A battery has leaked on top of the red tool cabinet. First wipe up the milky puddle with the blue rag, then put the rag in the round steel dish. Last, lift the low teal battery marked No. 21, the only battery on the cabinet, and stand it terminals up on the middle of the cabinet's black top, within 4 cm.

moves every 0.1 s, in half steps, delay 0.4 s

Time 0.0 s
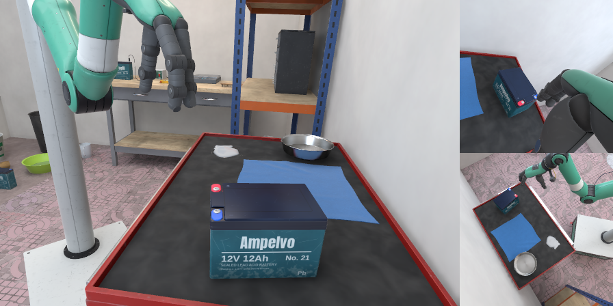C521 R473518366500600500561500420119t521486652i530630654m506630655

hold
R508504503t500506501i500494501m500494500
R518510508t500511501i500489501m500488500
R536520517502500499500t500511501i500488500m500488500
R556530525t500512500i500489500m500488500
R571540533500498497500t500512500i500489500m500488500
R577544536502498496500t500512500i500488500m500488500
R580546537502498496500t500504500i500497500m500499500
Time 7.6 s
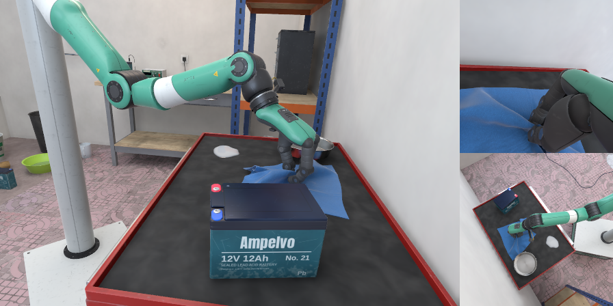C521 R539569397512599504564495423000t521547653i530563655m507560652

R448450556513504478500
R439460564516504476500
R434468571519504473500
R430472575518504471500
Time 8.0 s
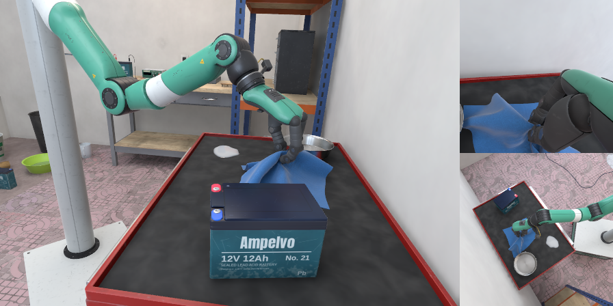C521 R533556405523597509562493422000t521547653i530563655m507560652

R429474577518504471500
R431478576518502471500
R434480571515502471500
R440480565515502474500
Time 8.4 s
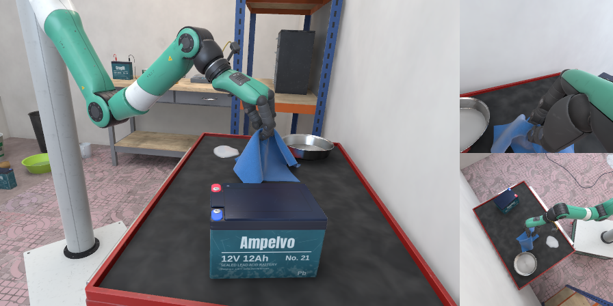C521 R519547420543588518557489418000t521547653i530563655m507560652

R455484549511500480500
R472490532508500488500
R488496516505500493500
hold
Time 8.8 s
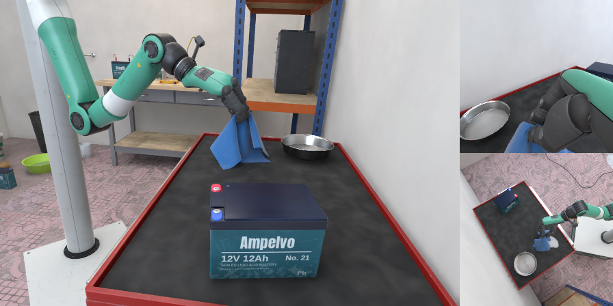C521 R507543434559577525553486416000t521547653i530563655m507560652

R500500500
hold
hold
hold
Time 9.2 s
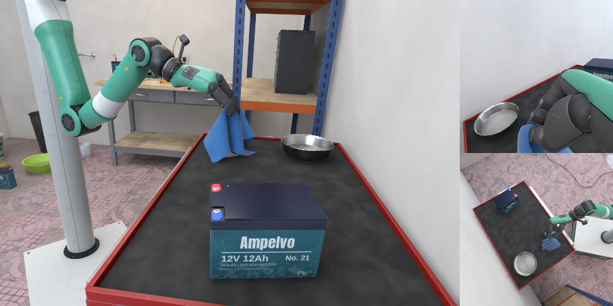C521 R502541441566570528551486415000t521547653i530563655m507560652

hold
hold
hold
hold
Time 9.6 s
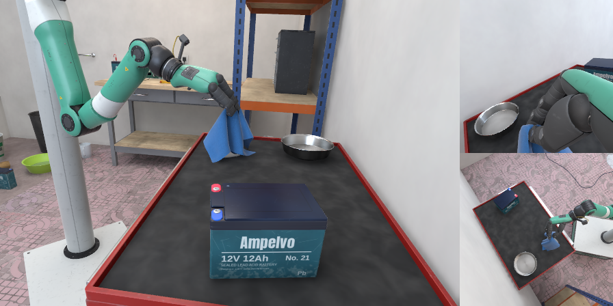C521 R502541441566570528551486415000t521547653i530563655m507560652

hold
R497512505
R492528509
R486550515
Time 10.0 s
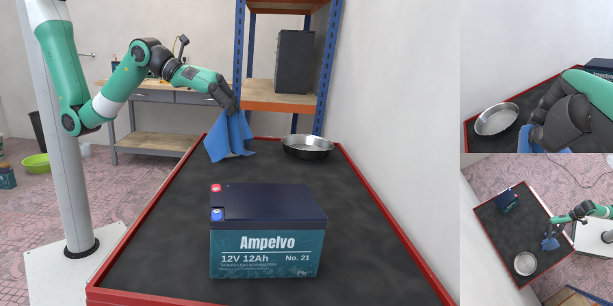C521 R502541441566570528551486415000t521547653i530563655m507560652

R483566520
R481578524
R482578529
R483562536
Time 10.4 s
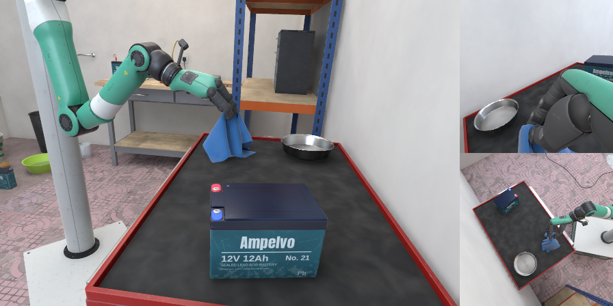C521 R501547443566570528551486415000t521547653i530563655m507560652

R480546538
R468532530
R457522514
R458512489
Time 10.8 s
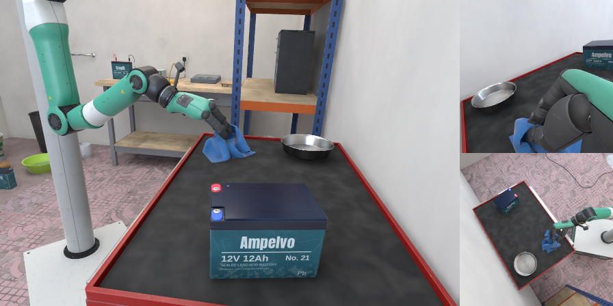C521 R497561448566570528551486415000t521547653i530563655m507560652

R466506464
R481502448
R496500440
R510500441
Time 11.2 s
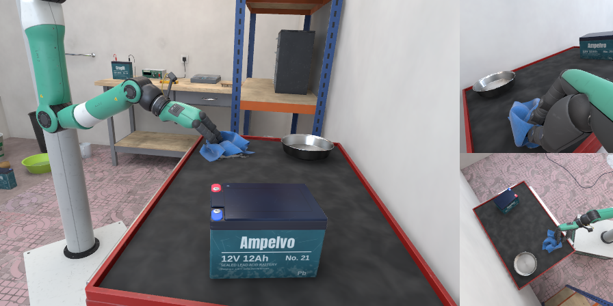C521 R490568453566570528551486415000t521547653i530563655m507560652

R519500443
R533500453
R545500463
R554500482
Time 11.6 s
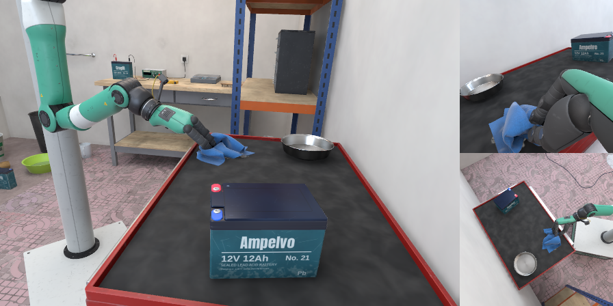C521 R487568441566570529552486415000t521547653i530563655m507560652

R558500500
R557500517
R552500529
R544498538
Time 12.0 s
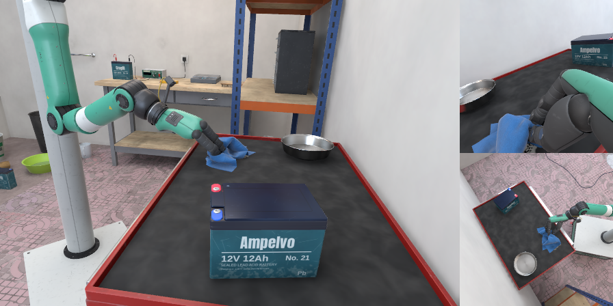C521 R496568432565570529552486416000t521547653i530563655m507560652

R537500545
R520500554
R506500559
R493500559
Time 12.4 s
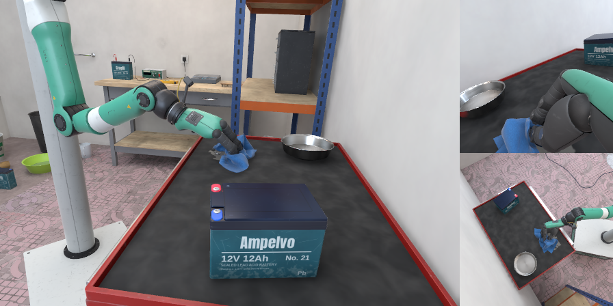C521 R507568436565570528551486415000t521547653i530563655m507560652

R483500557
R471500555
R463500548
R456500538
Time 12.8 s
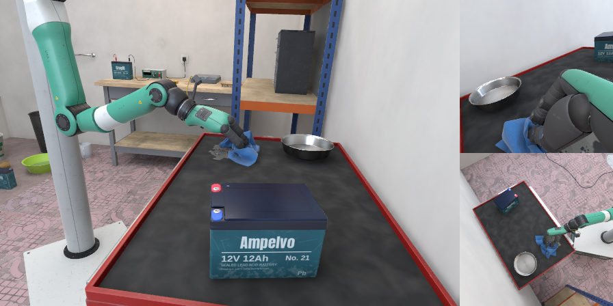C521 R510568450566570528551486415000t521547653i530563655m507560652

R450500528
R444500512
R444500493
R451500474
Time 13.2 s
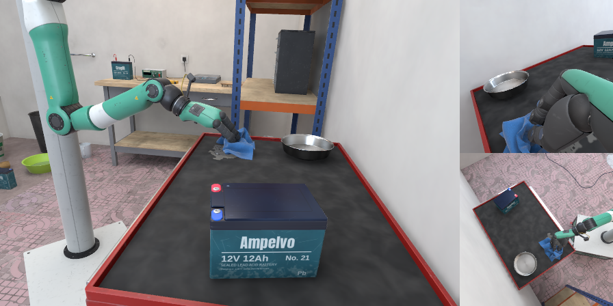C521 R503568459566570528551486415000t521547653i530563655m507560652

R459500459
R471500448
R483502444
R496500440
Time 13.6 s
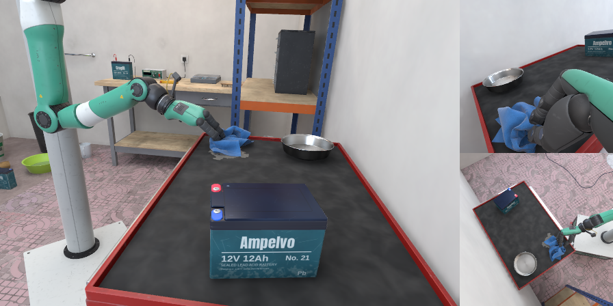C521 R490568459566570528551486415000t521547653i530563655m507560652

R503500439
R511500440
R521500445
R536500453
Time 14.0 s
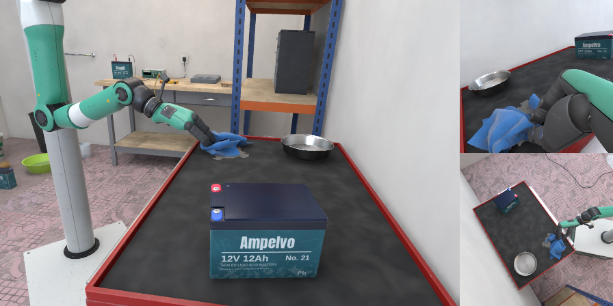C521 R486568447566570529552486415000t521547653i530563655m507560652

R546500465
R553498485
R556498504
R554500522
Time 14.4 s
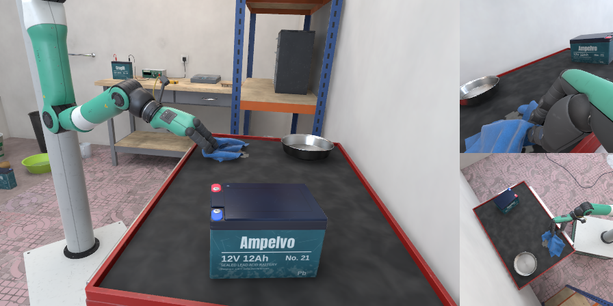C521 R489568436566570529552486416000t521547653i530563655m507560652

R547500536
R536498548
R523500554
R506500556
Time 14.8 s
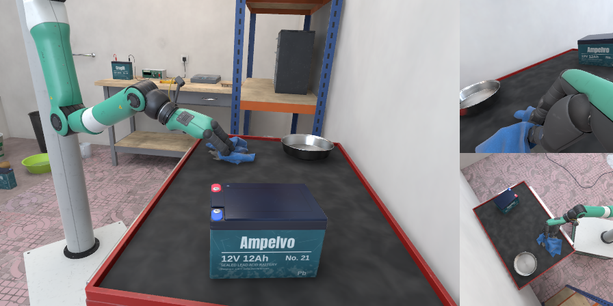C521 R501568434565570529552486415000t521547653i530563655m507560652

R490500556
R475500554
R464500547
R452500534
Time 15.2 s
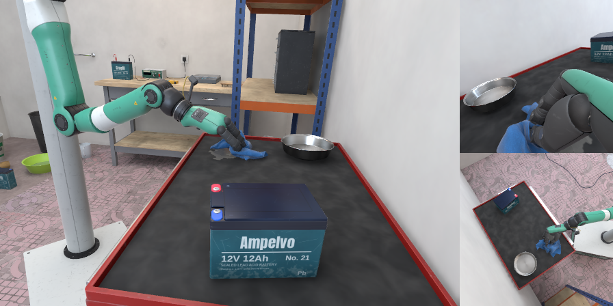C521 R508568445566570528551486415000t521547653i530563655m507560652

R446500518
R447500493
R454500471
R468500454
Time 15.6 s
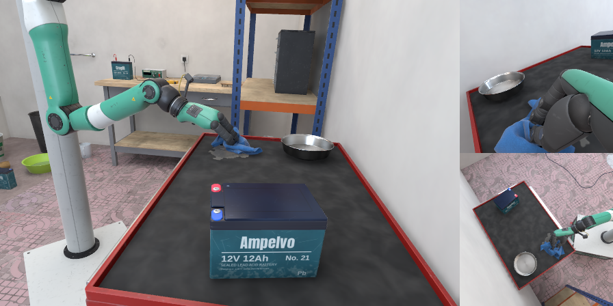C521 R502568456566570528551486415000t521547653i530563655m507560652

R485500444
R504500441
R519500446
R537500463
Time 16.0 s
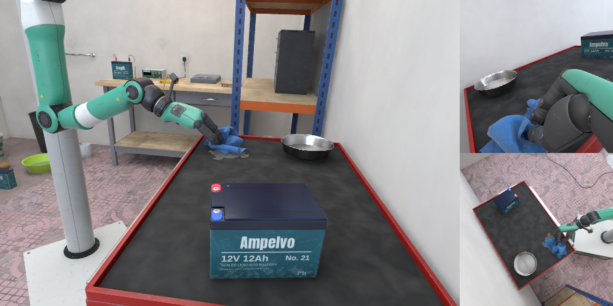C521 R490568451566570528551486415000t521547653i530563655m507560652

R549500484
R549500510
R540498534
R515498548
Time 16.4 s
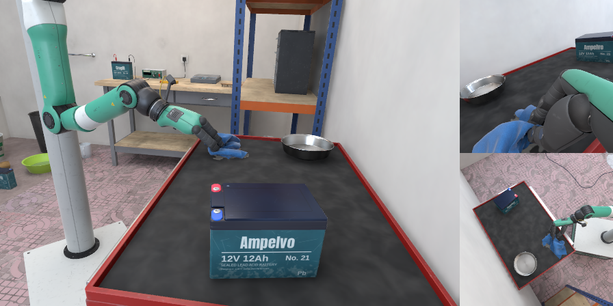C521 R494568440566570529552486415000t521547653i530563655m507560652

R490500549
R465500530
R456500507
R467500486
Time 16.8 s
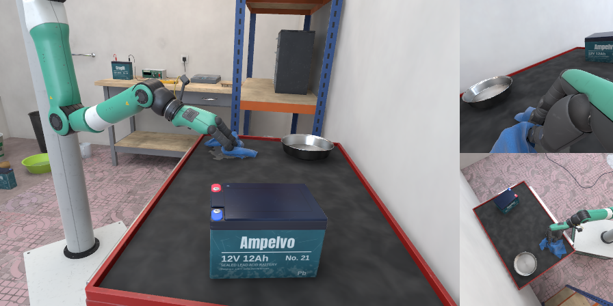C521 R502568445565570528551486415000t521547653i530563655m507560652

R485500476
R496500483
hold
hold
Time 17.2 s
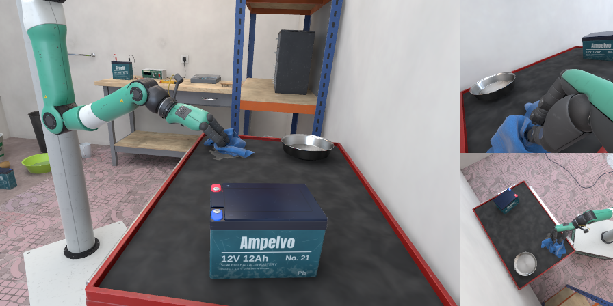C521 R495568450566570528551486415000t521547653i530563655m507560652

hold
R504484499
R511466498
R521444497501498502500
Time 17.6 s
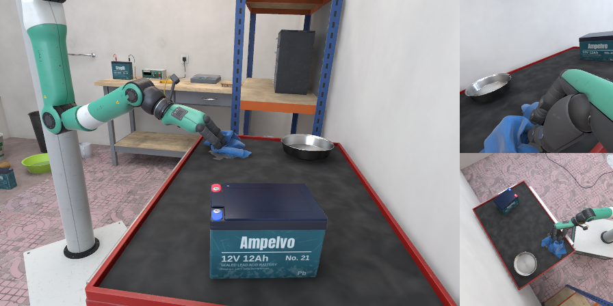C521 R494568447566570528551486415000t521547653i530563655m507560652

R530424498
R533412498501498502500
R536410498
R544412496504500502500
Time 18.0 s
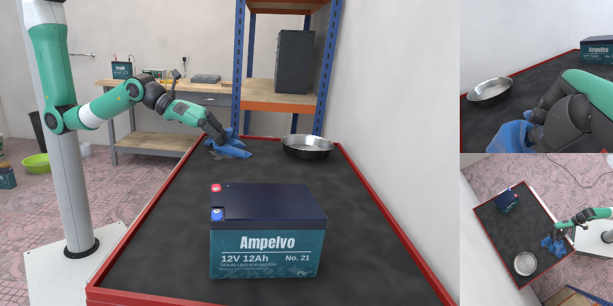C521 R496563446565570529551486415000t521547653i530563655m507560652

R551420495504498502500
R566434493503498503500
R581450493503498503500
R591464492505496503500
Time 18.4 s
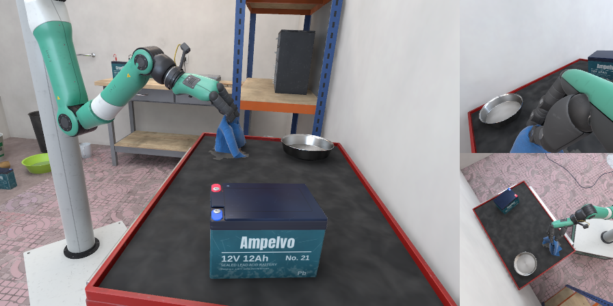C521 R505542446564570531553488416000t521547653i530563655m507560652

R593474491505496503500
R593478491504498502500
R594480492504498502500
R594480492504498502500
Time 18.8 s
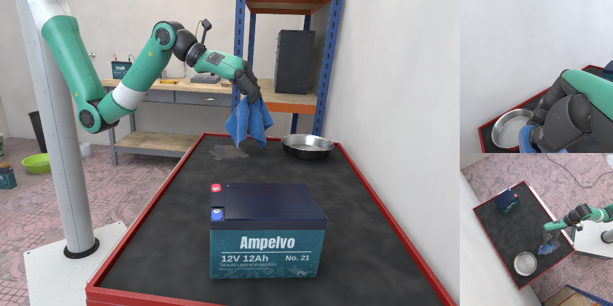C521 R519531445562571533554492417000t521547653i530563655m507560652

R591482492504498502500
R576486492504498502500
R561488494
R544492496502500499500
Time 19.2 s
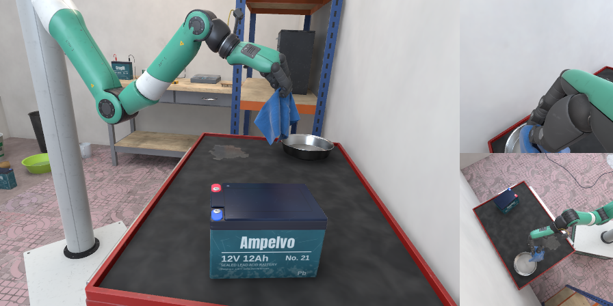C521 R540526443559571538557497418000t521547653i530563655m507560652

R529496496502500499500
R513500497
hold
hold
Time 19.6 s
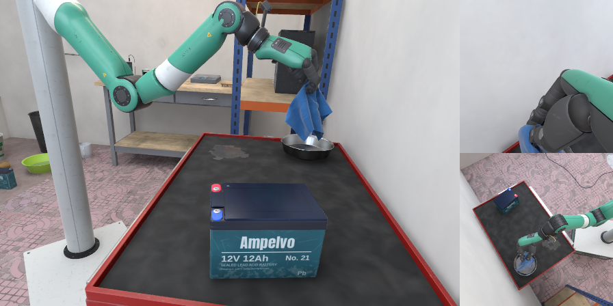C521 R556523442557571541559500419000t521547653i530563655m507560652

hold
hold
hold
hold
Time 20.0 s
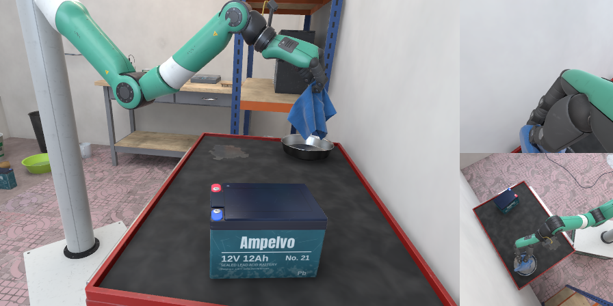C521 R558522441557571541558500419000t521547653i530563655m507560652

hold
hold
hold
hold
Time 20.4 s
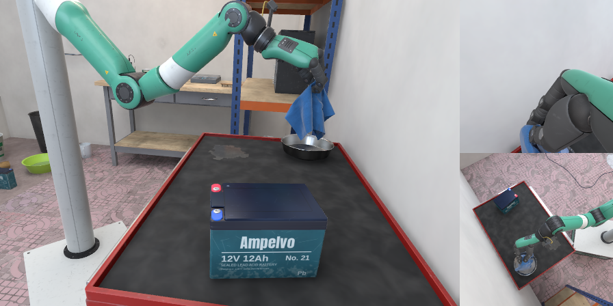C521 R558523441558571541558500419000t521547653i530563655m507560652

hold
hold
hold
hold
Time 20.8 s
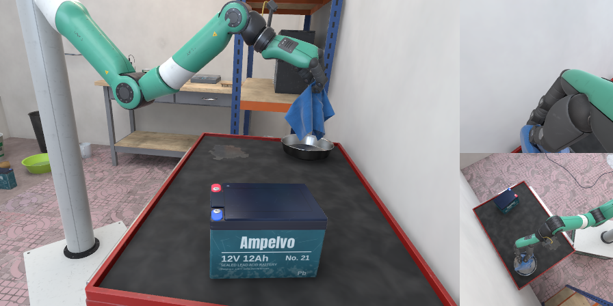C521 R558523441558571541558500419000t521547653i530563655m507560652

hold
hold
hold
hold
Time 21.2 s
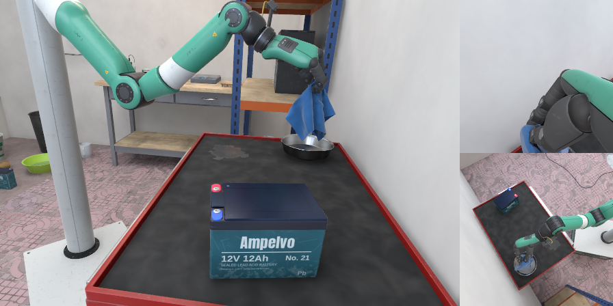C521 R558523441558571541558500419000t521547653i530563655m507560652

hold
hold
hold
hold
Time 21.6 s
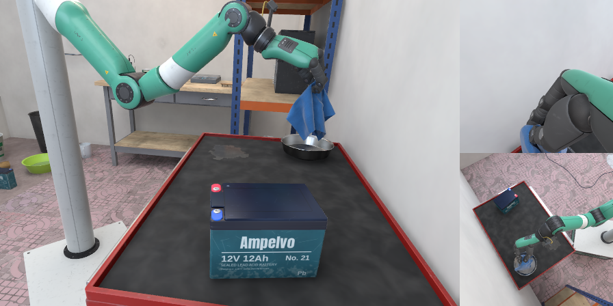C521 R558523441558571541558500419000t521547653i530563655m507560652

hold
hold
hold
hold
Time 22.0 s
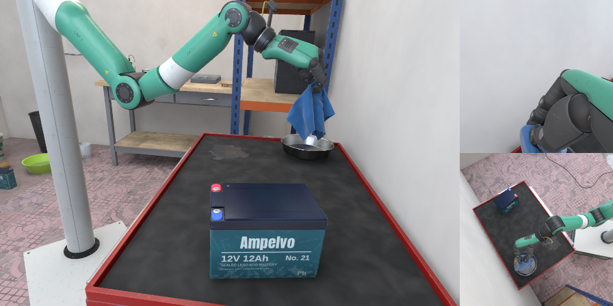C521 R558523441558571541558500419000t521547653i530563655m507560652

hold
hold
hold
hold
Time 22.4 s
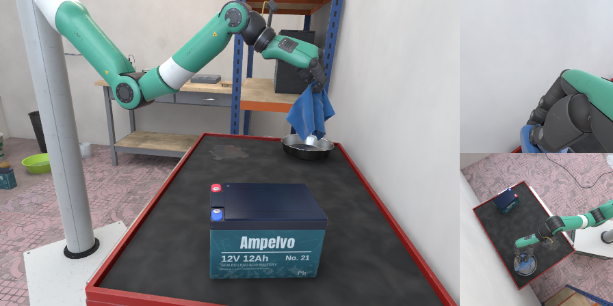C521 R558523441558571541558500419000t521547653i530563655m507560652

hold
hold
hold
hold
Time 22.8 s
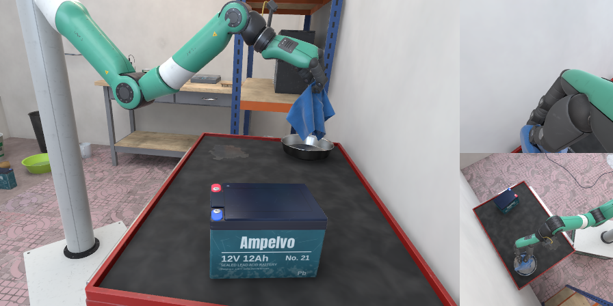C521 R558523441558571541558500419000t521547653i530563655m507560652

hold
R500510500
R500524500
R500542500
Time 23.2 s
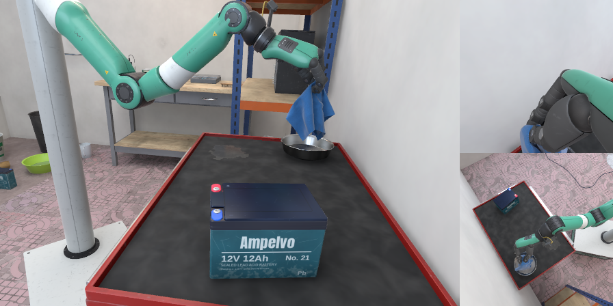C521 R558523441558571541558500419000t521547653i530563655m507560652

R498556501
R498568501
R500572500
R500574500
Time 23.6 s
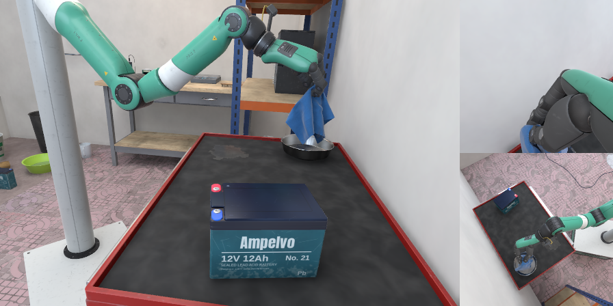C521 R558526441558571541558500419000t521547653i530563655m507560652

R500570500
R500560500
R500550500
R500544500
